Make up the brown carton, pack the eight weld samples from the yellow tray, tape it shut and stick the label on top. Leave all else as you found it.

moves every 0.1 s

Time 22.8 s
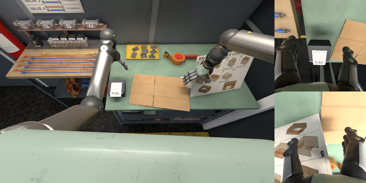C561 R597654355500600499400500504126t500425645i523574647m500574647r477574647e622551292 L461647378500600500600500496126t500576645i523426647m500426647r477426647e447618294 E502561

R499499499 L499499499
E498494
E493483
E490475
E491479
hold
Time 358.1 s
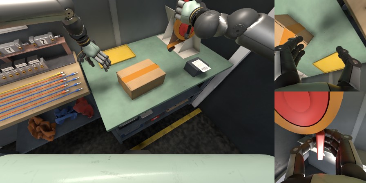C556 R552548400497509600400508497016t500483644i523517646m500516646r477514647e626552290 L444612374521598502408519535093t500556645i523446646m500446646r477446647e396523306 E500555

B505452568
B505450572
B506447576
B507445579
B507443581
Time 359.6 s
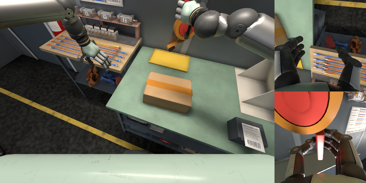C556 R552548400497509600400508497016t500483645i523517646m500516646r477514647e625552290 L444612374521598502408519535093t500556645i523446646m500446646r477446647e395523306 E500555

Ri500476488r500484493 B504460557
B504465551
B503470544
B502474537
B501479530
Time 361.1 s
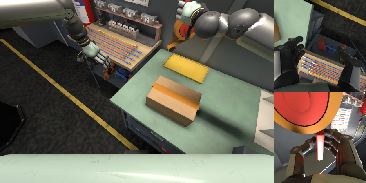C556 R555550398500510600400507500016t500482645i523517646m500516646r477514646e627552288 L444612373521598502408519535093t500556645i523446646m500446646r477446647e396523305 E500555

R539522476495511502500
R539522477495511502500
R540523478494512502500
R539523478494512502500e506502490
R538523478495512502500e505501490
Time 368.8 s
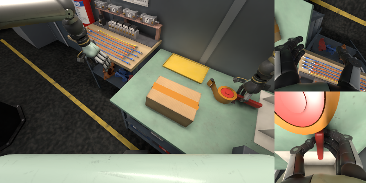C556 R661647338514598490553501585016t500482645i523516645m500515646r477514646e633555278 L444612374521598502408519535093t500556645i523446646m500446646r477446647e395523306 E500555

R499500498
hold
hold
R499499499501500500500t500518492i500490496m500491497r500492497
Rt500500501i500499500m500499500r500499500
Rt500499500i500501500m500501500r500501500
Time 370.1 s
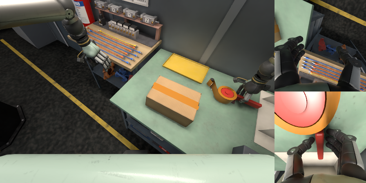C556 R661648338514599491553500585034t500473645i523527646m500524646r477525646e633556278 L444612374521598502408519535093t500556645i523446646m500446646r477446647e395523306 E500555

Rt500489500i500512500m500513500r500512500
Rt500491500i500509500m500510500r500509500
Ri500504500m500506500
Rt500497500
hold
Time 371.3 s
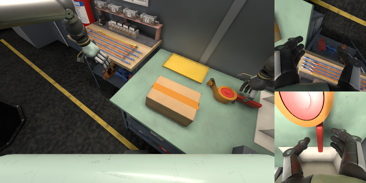C556 R661637338514599491553500585059t500461645i523538647m500537647r477537646e634550276 L444612374521598502408519535093t500556645i523446646m500446646r477446647e395523306 E500555

R498463499e496469503
R499481498
hold
hold
hold
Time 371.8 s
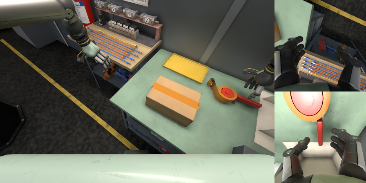C556 R661630338514599491553500585059t500461645i523538647m500537647r477537646e633542276 L444612374521598502408519535093t500556645i523446646m500446646r477446647e395523306 E500555

hold
R498498499
R498498499
hold
hold
R487494504505494501500t500504500i500497500m500497500r500497500 L494498495503500499500
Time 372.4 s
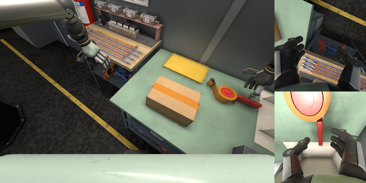C556 R661630338514599491553500585059t500461645i523538647m500537647r477537646e633542276 L444612374521598502408519535093t500556645i523446646m500446646r477446647e395523306 E500555

R475490511511488502500t500507500i500493500m500493500r500493500 L488498491506499499500
R470487512513487502500t500510500i500490500m500490500r500490500 L484497487507499499500
R471487512513487503500t500510500i500489500m500489500r500489500 L484496488507499499500
R472489514513487503500t500509498i500496499m500496499r500496499 L485497490507499499500
R473490515513487503500t500501500i500499500m500499500r500499500 L486498491507499499500
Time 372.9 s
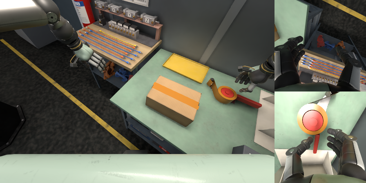C555 R647625346509598515532482593037t500472645i523527646m500527646r477527646e640544263 L437610369522596514408516536093t500556645i523446646m500446646r477446647e382524297 E500555

R472490514513486503500t500502500i500498500m500498500r500498500 L486498490507499499500
R472489513513486503500t500508498i500496499m500496499r500496499 L486497489506499499500
R472489513513487503500t500521493i500489497m500489497r500489497 L486497489506499499500
R472489513513487503500t500500501i500499500m500499500r500499500 L485498490507499499500
R472490514512486503500t500494502i500501501 L485498490507499499500
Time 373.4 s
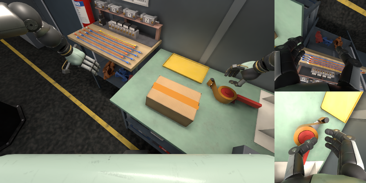C555 R632619355497592539510461592019t500484642i523521645m500520645r477520645e642547253 L429609365523593527407513536093t500556645i523446646m500446646r477446647e371528285 E500555

R473490514513486503500r500504502 L486498490507499499500
R473490514513487503500m500502501 L486497490507499499500
R473490513513487503500 L486498489507499499500
R472489514513486503500 L486498489507499499500
R473489514513486503500 L486498490507499498500
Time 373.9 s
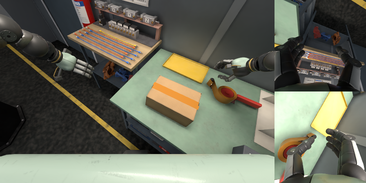C555 R617614364481580557490441580033t500474645i523524646m500524647r477524647e643550249 L422608360524589540407510535093t500556645i523446646m500446646r477446647e361534271 E500555

R472490514513487503500 L486497490507499498500
R475491513512488503500 L487497490506499499500
R485494508508492502500 L492498494
L497499498501500500500
hold
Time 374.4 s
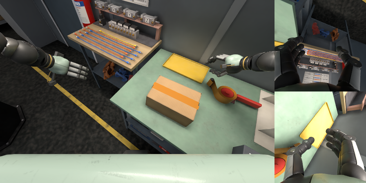C555 R606610369467569564480428567033t500474645i523524646m500524647r477524647e644550249 L417607357525584547407509535093t500556645i523446646m500446646r477446647e357540262 E500555

L500500499
hold
hold
hold
R500500499 L498500499
hold
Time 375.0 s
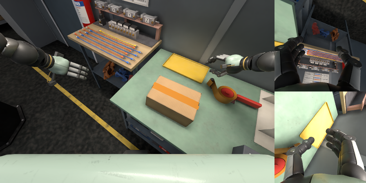C555 R606611369467569565480428567033t500474645i523524646m500524647r477524647e643551248 L417607357525585547407508535093t500556645i523446646m500446646r477446647e357540262 E500555

hold
hold
B500501498
B500504493
B500507486
B500511478
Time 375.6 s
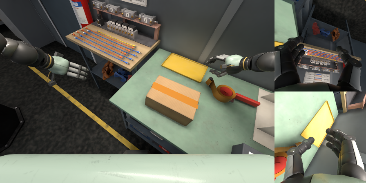C555 R606611369467569564480428567033t500474645i523524646m500524647r477524647e643550248 L416607357525585547407508535093t500556645i523446646m500446646r477446647e356540261 E500555

B499515470
B499519463
B500522456
B500524450
B500528443
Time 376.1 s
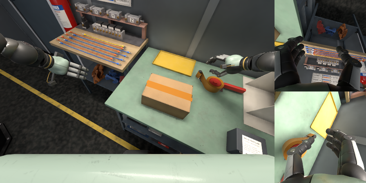C555 R606611369467569565480428567033t500474645i523524646m500524647r477524647e643551249 L416607357525584547407508535093t500556645i523446646m500446646r477446647e357540262 E500555

B501530438
B501533432
B501535429
B501537425
B501538422
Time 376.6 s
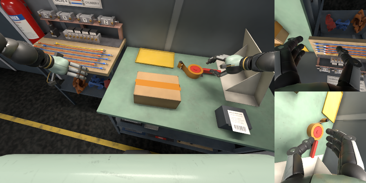C555 R606611369467569565480428567033t500474645i523524646m500524647r477524647e643551249 L416607357525585547407508535093t500556645i523446646m500446646r477446647e357540262 E500555

B501540420
B501540419
B501541417
B501541416
B501541416
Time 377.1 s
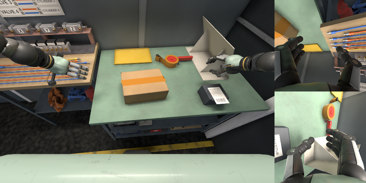C555 R606611369467569564480428567033t500474645i523524646m500524647r477524647e643551249 L416607357525585547407508535093t500556645i523446646m500446646r477446647e357540262 E500555

B501540419
B501539421
B501538423
B501535428
B501533432
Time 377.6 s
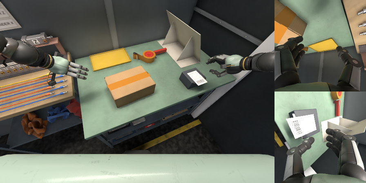C555 R607611369467569565480428567033t500474645i523524646m500524647r477524647e644551249 L417608357525585547407509535093t500556645i523446646m500446646r477446647e357540262 E500555

B501531437
B500529441
B500526447
B500523454
B500519461
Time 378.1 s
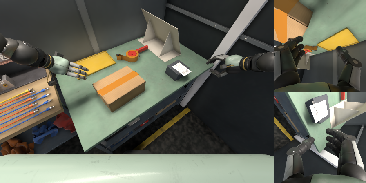C555 R607611369467569565480428567033t500474645i523524646m500524647r477524647e644551249 L417608357525585547407509535093t500556645i523446646m500446646r477446647e357540262 E500555

B500516468
B500512475
B500509482
B500505490
hold
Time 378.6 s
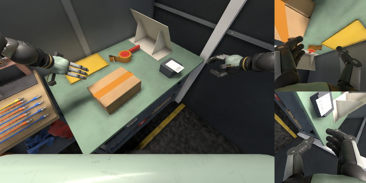C555 R607611369467569565480428567033t500474645i523524646m500524647r477524647e644551248 L417608357525585547407509535093t500556645i523446646m500446646r477446647e357540262 E500555

hold
hold
R491509504504495501500
R481519509508491502500
R477524511509490502500
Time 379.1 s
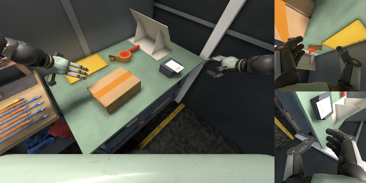C555 R602615372462565566477424561033t500474645i523524646m500524647r477524647e643551251 L417607357525585547407508535093t500556645i523446646m500446646r477446647e357540262 E500555

R477523510510489502500
R477523510510489502500
R478523510510489502500
R478523510510489503500
R478521510509490503500
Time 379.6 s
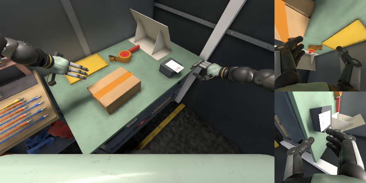C555 R590628378445551566470414541033t500474645i523524646m500524647r477524647e640555261 L417608357525585547407508535093t500556645i523446646m500446646r477446647e357540262 E500555

R486513506506494501500
hold
hold
hold
hold
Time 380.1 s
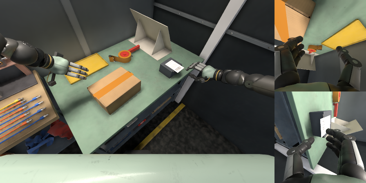C555 R586631379441547566469412535033t500474645i523524646m500524647r477524647e639557265 L417607357525584547407508535093t500556645i523446646m500446646r477446647e357540261 E500555

hold
R501500500
R501499500
R501499500
hold
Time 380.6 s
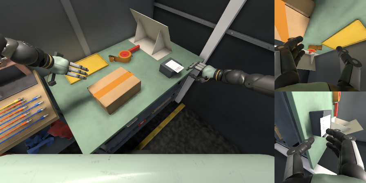C555 R587631380441547566469412535033t500474645i523524646m500524647r477524647e639557265 L417608357525585547407508535093t500556645i523446646m500446646r477446647e357540261 E500555

hold
hold
R486507506
R473514513500501501500e488506528
R472512518
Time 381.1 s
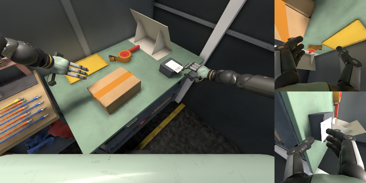C555 R579635384441547566470412536033t500474645i523524646m500524647r477524647e637558271 L416608357525585547407508535093t500556645i523446646m500446646r477446647e357540262 E500555

R480505519
R487501514
R492499508
hold
hold
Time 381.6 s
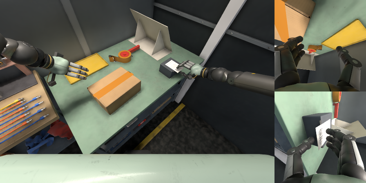C555 R574636389442547566470412536033t500474645i523524646m500524647r477524647e633560278 L417608357525585547407508535093t500556645i523446646m500446646r477446647e357540261 E500555

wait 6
Rt500503500i500497500m500496500r500496500
Rt500505500i500496500m500495500r500495500
Rm500495500r500495500
Rt500504500i500496500m500495500r500495500
Rt500504500i500496500m500495500r500495500
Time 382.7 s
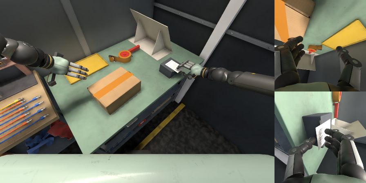C555 R574636389442547566470412536023t500478645i523520646m500519647r477519647e633560278 L417608357525585547407509535093t500556645i523446646m500446646r477446647e357540261 E500555

Rt500504500i500496500m500495500r500495500
Rt500504500i500496500m500495500r500495500
Rt500504500i500496500m500495500r500495500
Rt500504500i500496500m500495500r500495500
Rt500504500i500496500m500495500r500495500
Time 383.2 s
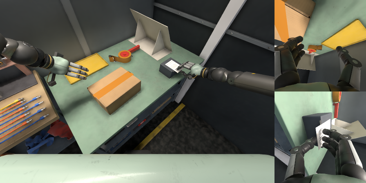C555 R574636389442547566470412536011t500484645i523514646m500512647r477512647e633560278 L417608357525585547407509535093t500556645i523446646m500446646r477446647e357540261 E500555

Rt500504500i500496500m500495500r500495500
Rt500504500i500496500m500495500r500495500
Rt500504500i500496500m500495500r500495500
Rt500504501i500496501
Rt500505500i500496500m500499499r500499499
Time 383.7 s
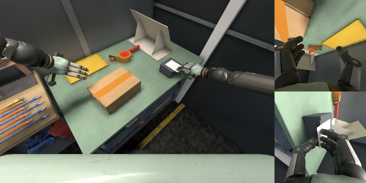C555 R574636389442547566470412536001t500488645i523509647m500507647r477506647e633560278 L417608357525585547407508535093t500556645i523446646m500446646r477446647e357540261 E500555

R499499499t500501500i500495500m500499499r500499499
Rt500512494i500495497m500491496r500491496
Rt500524486i500489494m500484493r500484493
Rt500532478i500484491m500479490r500479490
hold
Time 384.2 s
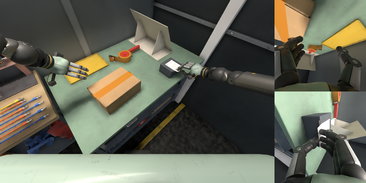C555 R574636390442546567470411535000t500491644i523505645m500505646r477505646e633560278 L417608357525585547407509535093t500556645i523446646m500446646r477446647e357540261 E500555

R500501498t500530480
hold
R501499497
R503495495
R505491493m500481490
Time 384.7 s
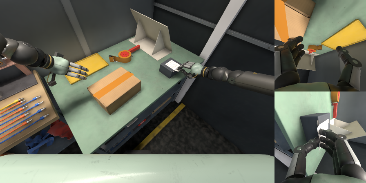C555 R574634389441546567470411534000t500493643i523503645m500505647r477503646e634559277 L417608357525585547407509535093t500556645i523446646m500446646r477446647e357540261 E500555

R506488491
R507483491t500526482i500492496m500477488r500486492
R508477491i500496498m500475486r500488493
R507467491t500519487i500498499m500472485
R507459490
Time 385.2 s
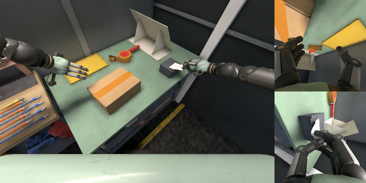C555 R578623385442547567470412535000t500501639i523493640m500509648r477488638e637555269 L416608357525585547407509535093t500556645i523446646m500446646r477446647e357540261 E500555

R506453492t500516490i500497499m500470483r500499500
R503452496e504485487
R501465499
R500483500t500516490m500468482r500499500
R500497499
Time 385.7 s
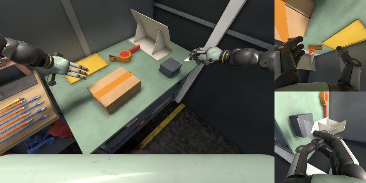C555 R579603384442547566469412536000t500501640i523491639m500509648r477487638e640549263 L417608357525585547407509535093t500556645i523446646m500446646r477446647e357540262 E500555

hold
hold
R482495492500493499500t500515491i500499500m500466481r500499500
R464492486500485499500
R456491485500482499500
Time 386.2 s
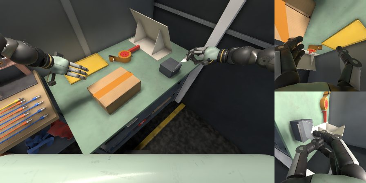C555 R572602381435547560465412532000t500501640i523490639m500509649r477486638e639548265 L416607357525585547407508535093t500556645i523446646m500446646r477446647e357540261 E500555

R457492485500482499500t500516491i500499500m500465480r500499500
R458491484500482499500
R458490484500482499500m500464478r500499499e491490521
R457490484500482499500t500517490i500498499r500498499e488489524
R456491483500482499500e485490526
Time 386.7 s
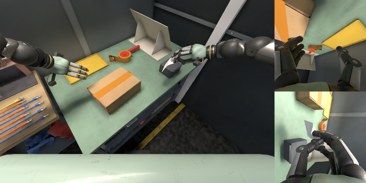C555 R548598372420549535455413518000t500501641i523489639m500509649r477485638e635545275 L417608357525585547407508535093t500556645i523446646m500446646r477446647e357540261 E500555

R456492484500482499500
R457492484500482499500m500463477
R458491484500482499500
R456490484500482499500t500518489i500498500m500462476
R456491484500482499500e472487531
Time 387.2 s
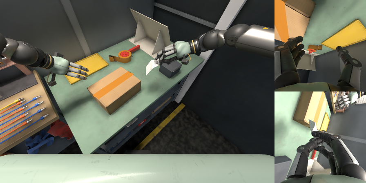C555 R524593363414551507450414502000t500499643i523488638m500509649r477484637e625540289 L417608357525585547407508535093t500556645i523446646m500446646r477446647e357540261 E500555

R457492484500482499500
R456490484500482499500t500520489i500498500
R457491484500482499500
R456493483500482499500
R456496484500482499500
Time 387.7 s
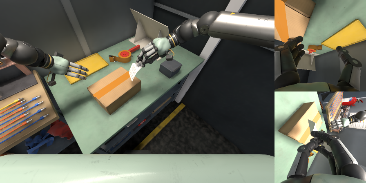C555 R500589354418552477450415485000t500500643i523485638m500510650r477484637e608534304 L417608357525585547407509535093t500556645i523446646m500446646r477446647e357540261 E500555

R457501484500482499500
R456505483500482499500m500461474
R456509484500483499500
R457510484501483500500
R456511483501483500500
